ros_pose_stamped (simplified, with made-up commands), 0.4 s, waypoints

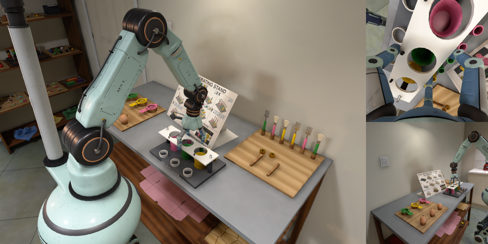R 414 -13 912, -10 4 -99, 99 -4 -10, 91, tips 0 -65 146, 41 29 147, -35 27 146. Base. Camera -199 -613 1596, 58 60 -55, 71 -70 -2
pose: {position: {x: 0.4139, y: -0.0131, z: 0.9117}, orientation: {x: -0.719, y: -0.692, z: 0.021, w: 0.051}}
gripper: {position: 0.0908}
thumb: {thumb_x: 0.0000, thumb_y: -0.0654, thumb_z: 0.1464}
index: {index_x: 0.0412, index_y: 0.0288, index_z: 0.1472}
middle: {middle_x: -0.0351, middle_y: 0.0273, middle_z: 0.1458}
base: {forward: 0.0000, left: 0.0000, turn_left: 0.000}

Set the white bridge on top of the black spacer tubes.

pose: {position: {x: 0.4140, y: -0.0131, z: 0.9117}, orientation: {x: -0.716, y: -0.696, z: 0.018, w: 0.051}}
gripper: {position: 0.1392}
thumb: {thumb_x: 0.0000, thumb_y: -0.0787, thumb_z: 0.1468}
index: {index_x: 0.0673, index_y: 0.0389, index_z: 0.1461}
middle: {middle_x: -0.0668, middle_y: 0.0389, middle_z: 0.1467}
base: {forward: 0.0000, left: -0.0002, turn_left: 0.000}
